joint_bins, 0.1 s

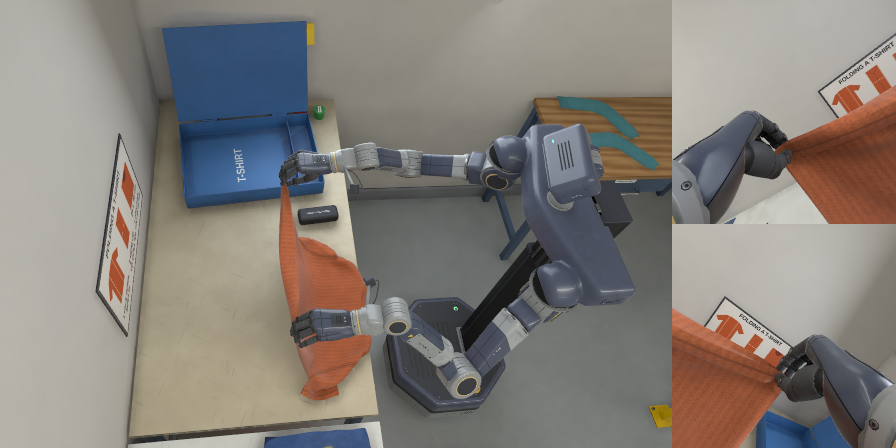R joints 28 66 -42 83 17 -59 27, 721 -206 1237, 63 0 -77, 77 1 63, 0, tips 18 45 122, 21 62 126, 3 60 126, -12 53 122, -28 55 109. L joints 30 63 -36 84 19 -58 19, 718 243 1237, 64 1 -77, -77 0 -64, 0, tips 16 -45 121, 20 -62 126, 4 -59 125, -12 -55 122, -28 -57 110. Torso joints 648. Base. Camera 799 702 2462, -14 -52 -84, -99 11 10

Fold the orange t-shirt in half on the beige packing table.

126 127 128 121 127 133 127 0 128 128 128 128 128 128 128 128 128 128 128 128 128 128 128 126 128 128 121 127 133 127 0 128 128 128 128 128 128 128 128 128 128 128 128 128 128 128 128 128 128 128
